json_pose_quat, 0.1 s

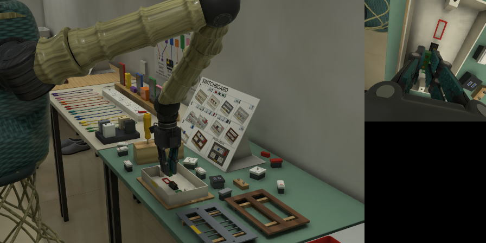R 520 -225 85, 0 1 -100, 98 -22 0, 13. Base. Camera -431 -1473 789, 60 73 -32, 77 -64 -2
{"arm": {"position": [0.520, -0.225, 0.085], "rotation": [0.004, -0.782, -0.624, -0.003], "gripper": 0.013}, "base": [0.000, 0.000, 0.000]}

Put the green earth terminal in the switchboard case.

{"arm": {"position": [0.526, -0.274, 0.063], "rotation": [0.000, -0.782, -0.624, 0.000], "gripper": 0.006}}
